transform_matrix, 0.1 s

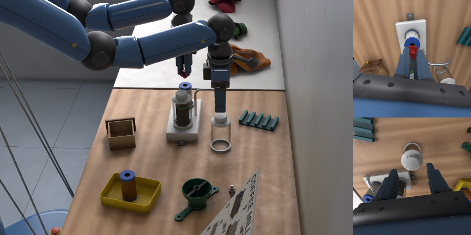R 660 -140 964, 0 0 -100, -21 -98 0, 58. L 589 57 963, 0 0 -100, 86 -51 0, 14. Base. Camera 387 -1449 1831, 9 82 -57, 99 -14 -4
right matrix: 0.978 -0.206 0.001 0.660 -0.206 -0.978 0.005 -0.140 0.000 -0.005 -1.000 0.964; gripper: 0.058
left matrix: 0.506 0.863 0.001 0.589 0.863 -0.506 -0.003 0.057 -0.002 0.002 -1.000 0.963; gripper: 0.014
base: 0.000 0.000 0.000

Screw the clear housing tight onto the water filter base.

right matrix: 0.979 -0.206 0.001 0.660 -0.206 -0.979 0.004 -0.140 0.000 -0.005 -1.000 0.964
left matrix: 0.506 0.863 0.001 0.589 0.863 -0.506 -0.003 0.057 -0.002 0.002 -1.000 0.955; gripper: 0.000
